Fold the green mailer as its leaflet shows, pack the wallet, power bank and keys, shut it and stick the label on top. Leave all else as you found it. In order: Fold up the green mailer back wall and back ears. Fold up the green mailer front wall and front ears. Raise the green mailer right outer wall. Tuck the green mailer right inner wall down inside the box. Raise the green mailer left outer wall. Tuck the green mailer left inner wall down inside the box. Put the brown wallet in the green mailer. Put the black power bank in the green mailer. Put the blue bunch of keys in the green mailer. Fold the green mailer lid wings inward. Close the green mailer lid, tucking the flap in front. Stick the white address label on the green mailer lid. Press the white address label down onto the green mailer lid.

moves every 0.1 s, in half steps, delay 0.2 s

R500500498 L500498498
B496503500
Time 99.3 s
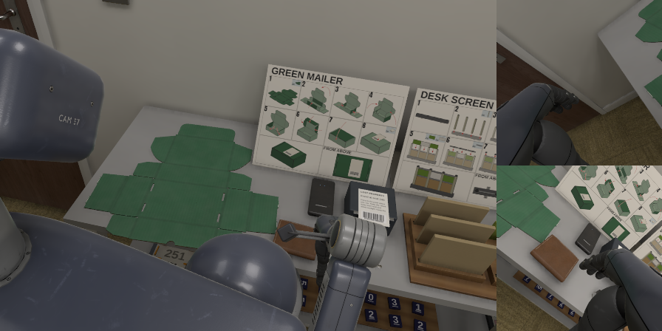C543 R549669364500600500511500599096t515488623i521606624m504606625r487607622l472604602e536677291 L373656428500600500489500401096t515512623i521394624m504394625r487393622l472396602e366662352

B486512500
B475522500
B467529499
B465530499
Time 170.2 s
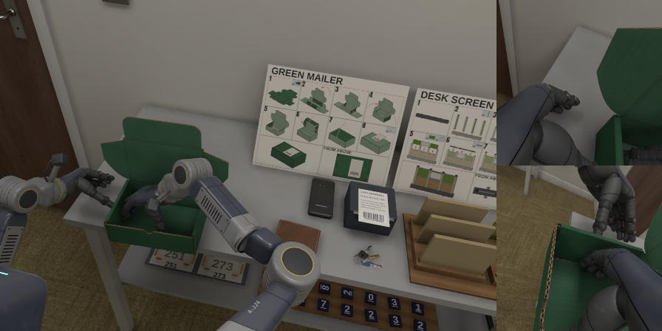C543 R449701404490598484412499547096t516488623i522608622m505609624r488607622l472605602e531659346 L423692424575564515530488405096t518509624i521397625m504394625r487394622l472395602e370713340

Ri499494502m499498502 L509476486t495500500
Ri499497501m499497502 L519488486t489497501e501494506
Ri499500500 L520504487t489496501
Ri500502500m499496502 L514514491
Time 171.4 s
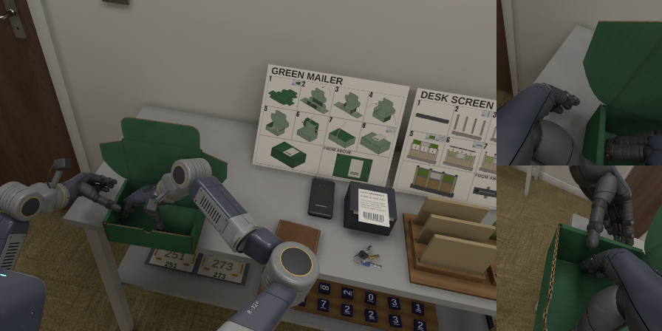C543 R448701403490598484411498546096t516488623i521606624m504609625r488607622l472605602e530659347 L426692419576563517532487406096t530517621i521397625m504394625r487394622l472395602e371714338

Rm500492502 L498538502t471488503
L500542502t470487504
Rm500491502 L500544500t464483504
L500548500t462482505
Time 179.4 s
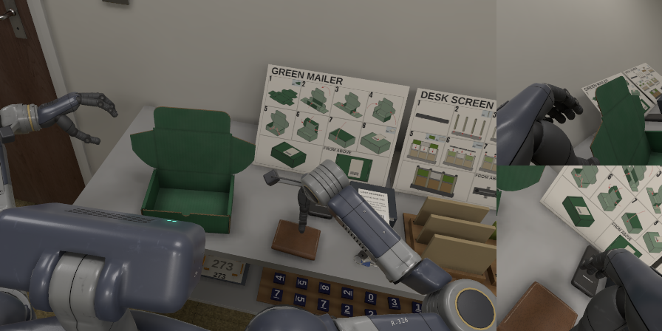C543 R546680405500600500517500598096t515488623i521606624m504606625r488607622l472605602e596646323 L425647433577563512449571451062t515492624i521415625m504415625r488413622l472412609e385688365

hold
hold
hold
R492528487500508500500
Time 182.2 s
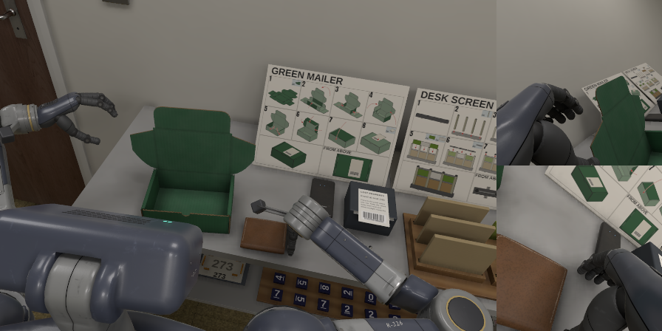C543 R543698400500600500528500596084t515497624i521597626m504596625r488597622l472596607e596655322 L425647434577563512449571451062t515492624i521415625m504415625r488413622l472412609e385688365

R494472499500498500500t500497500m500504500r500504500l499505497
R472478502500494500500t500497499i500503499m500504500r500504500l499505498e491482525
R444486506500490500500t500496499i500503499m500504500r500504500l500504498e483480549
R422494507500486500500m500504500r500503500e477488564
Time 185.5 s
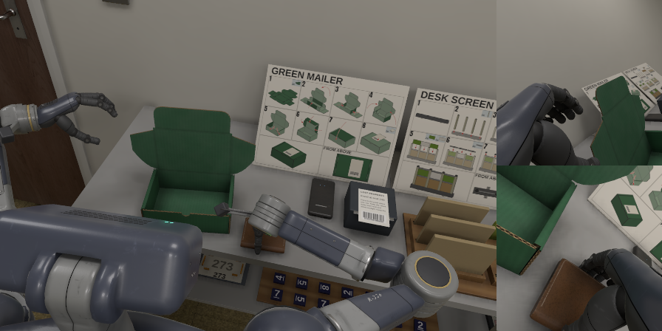C543 R522702402500600500515500599086t516498626i521598625m504599626r488598622l472595607e589653340 L425647434577563512449571451062t515492624i521415625m504415625r488413622l472412609e385688365

R500404498500476500500e508458483
R494408501500468500500e504466487
R484424504500464500500
R473450510500464500500
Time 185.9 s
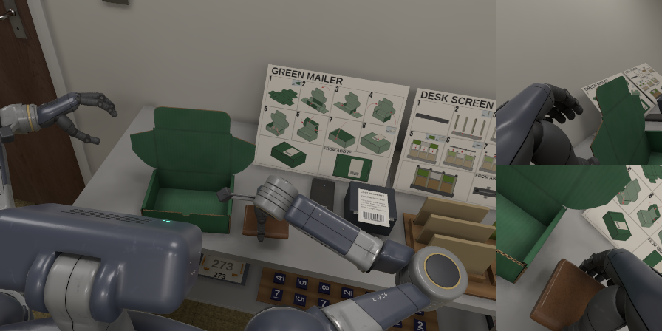C543 R522683402500600500503500600085t515498625i521597626m504598626r488598622l472595607e590645337 L425647434577563512449571451062t515492624i521415625m504415625r488413622l472412609e385688365

R466476515500464500500
R462492515500462500500
R460498516500462502500
R458498516502462502500e482512529
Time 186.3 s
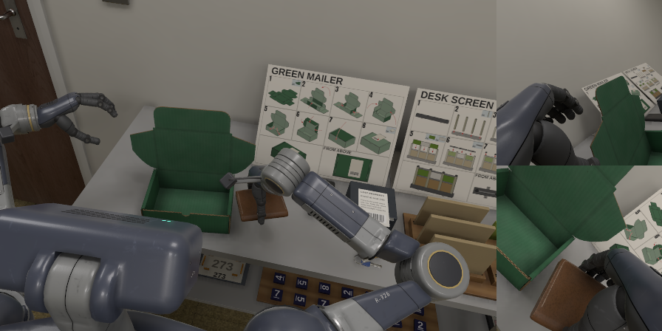C543 R517675404500600500479500598085t515498625i521597626m504598626r488598622l472595607e588644340 L425647434577563512449571451062t515492624i521415625m504415625r488413622l472412609e385688365

R460498516502464500500
R460498516500464500500
R460498516500462500500
R460498516502462500500
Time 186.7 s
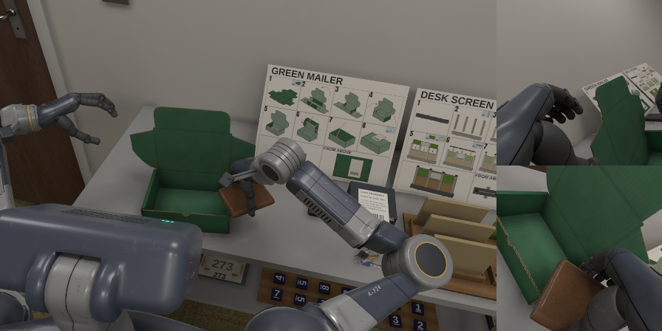C543 R508674408500600500452500588085t515498625i521597626m504598626r488598622l472595607e585647346 L425647434576563512449571451062t515492624i521415625m504415625r488413622l472412609e385688365

R460498516502462502500
R460500516500464502500
R460500516500464500500t500521502r500494501e465506537
R458498516500462500500e463504537
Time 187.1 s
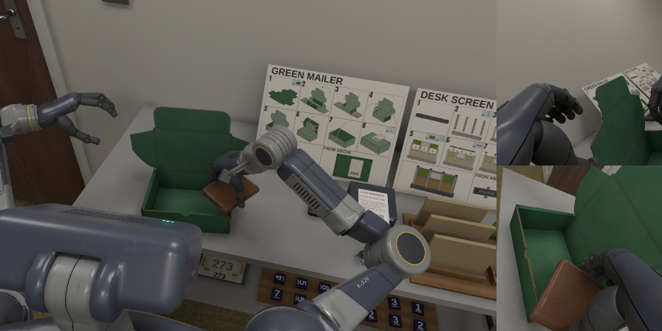C543 R499674412500600500429500570085t515498625i521597626m504598626r488598622l472595607e579651354 L425647434577563512449571451062t515492624i521415625m504415625r488413622l472412609e385688365

R460498516500462500500e459506538
R460500516502464500500e455508537
R460498516502464500500e451502537
R460498516500462500500e448500535
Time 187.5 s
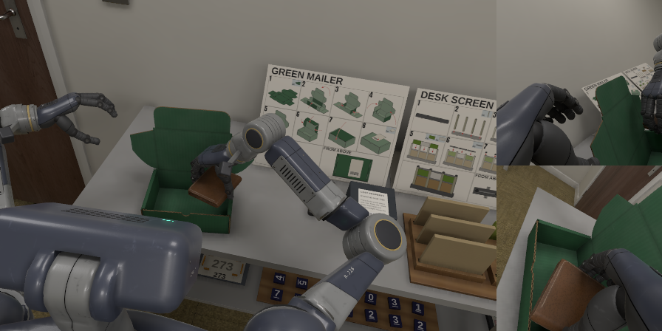C543 R490675416500600500412500548085t515497625i521597626m504598626r487598622l472595607e570653362 L425647434577563512449571451062t515492624i521415625m504415625r488413622l472412609e385688365

R460496516500462500500
R460498516502462500500
R463498513502466502500
R479498507500480502500
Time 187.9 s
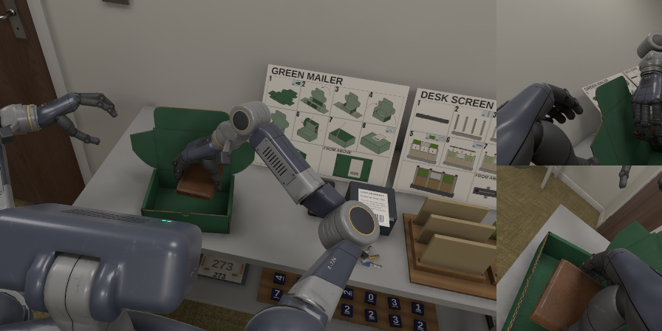C543 R481674420500600500402500521085t515497625i521597626m504598626r487598622l472595607e559653369 L425647434577563512449571451062t515492624i521415625m504415625r488413622l472412609e385688365

R494498501
hold
hold
hold
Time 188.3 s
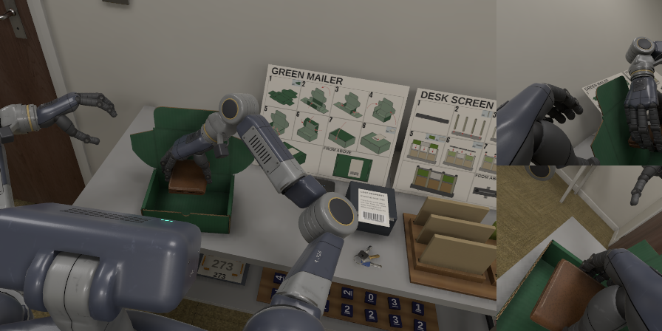C543 R475674422499600500400499505085t515497625i521597626m504598626r487598622l472595607e551652373 L425647434577563512449571451062t515492624i521415625m504415625r488413622l472412609e385688365

Rt501521502r500495501
hold
hold
R502500498
R502500498500498498500
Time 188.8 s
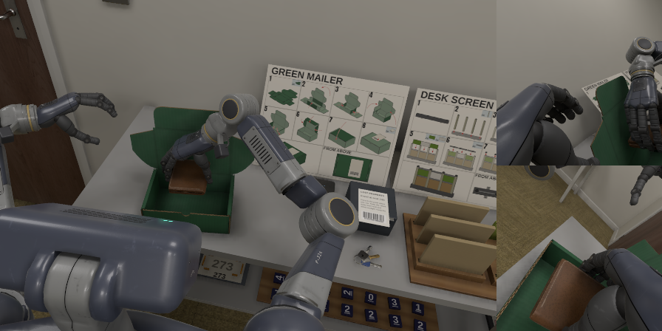C543 R475674422499600500400499505086t516497625i521597626m504598626r487597622l472595607e551653373 L425647434577563512449571451062t515492624i521415625m504415625r488413622l472412609e385688365

R502498498
hold
R502512498
R502538498
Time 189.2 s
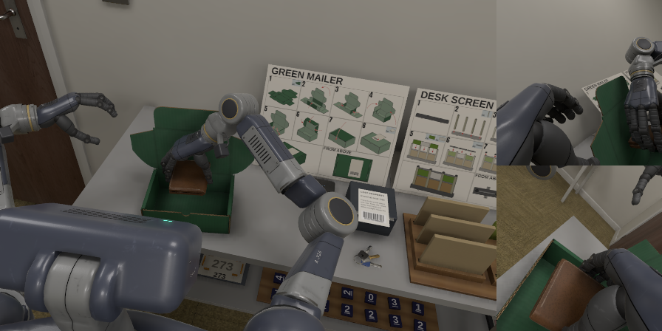C543 R476675422500600500400500504086t516497625i521597626m504598626r487597622l472595607e551652373 L425647434577563512449571451062t515492624i521415625m504415625r488413622l472412609e385688365

R502558498e509532495
R502566498e511534492
R502566498e507540493
R500564498e507538491
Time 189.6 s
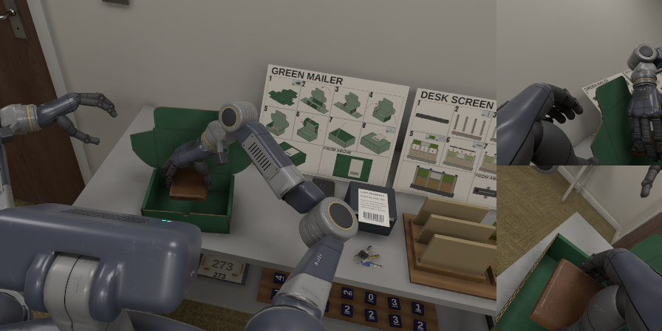C543 R476682422500600500400500504086t516497625i521597626m504598626r487597622l472595607e552657372 L425647434577563512449571451062t515492624i521415625m504415625r488413622l472412609e385688365

R500556498
R502548498
R502534498t500510501i500492501m500498500r500498500l500501500
R502514498t499500500i500499500m500500501r500500501l500501500
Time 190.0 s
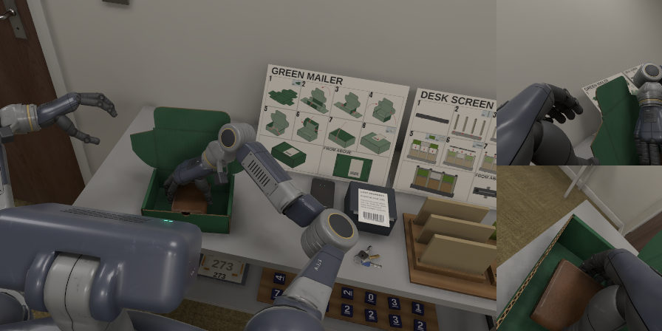C543 R476696422500600500400500504086t516497625i521597626m504598626r487597622l472595607e554664371 L425647434577563512449571451062t515492624i521415625m504415625r488413622l472412609e385688365

R500502498t500499500i500502500m500502500r500502500
Rt500498500i500502500m500503500r500503500l500502499
Rt501498500i500500501m500504500r500504500l500504498
Rt500497499i500505499m500505499r500506500l499508496
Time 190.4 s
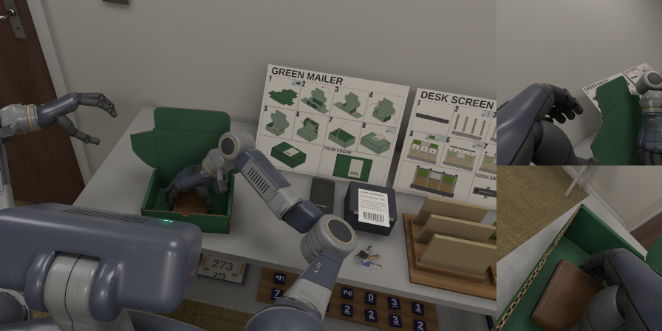C543 R476701422500600500400500504090t515494625i521598625m504599626r487599623l473595607e554667370 L425647434577563512449571451062t515492624i521415625m504415625r488413622l472412609e385688365

Rt500496499i500506499m500505500l500507496
Rt499496499i500506498m500504499r500503499l499507496
Ri500503499r500502499l499505497
hold
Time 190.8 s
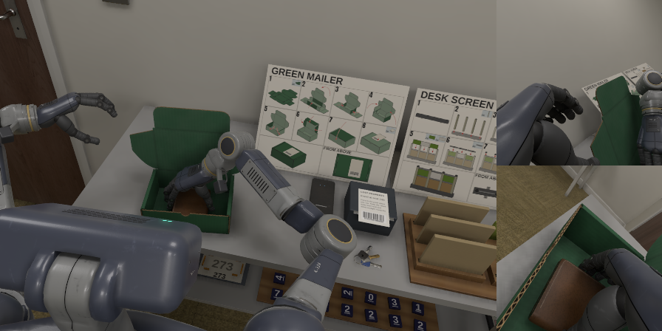C543 R475701422500600500400500504096t516490624i521605624m504605626r487605622l473600605e554667370 L425647434577563512449571451062t515492624i521415625m504415625r488413622l472412609e385688365

R502484498i500499500
R502458498l499504498
R502430498e495460509
R500408498e493446509
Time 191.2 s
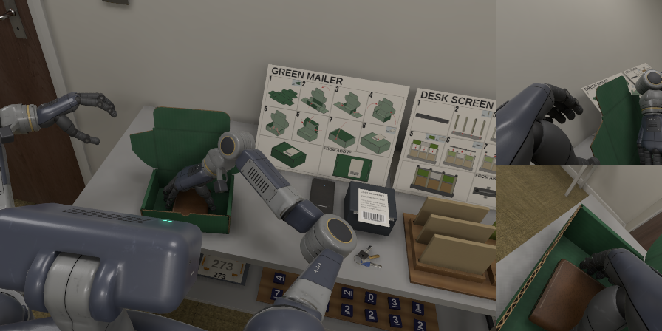C543 R476698422500600500400500504096t515488623i521606624m504606625r487607622l473601604e554665371 L425647434577563512449571451062t515492624i521415625m504415625r488413622l472412609e385688365

R516410496502502500500t500501500m500499500r500499500l500501500
R545430492504504499500
R577458487508504499500t500501500i500499501m500498500r500498500l500499501
R597482483510504501500e567504462
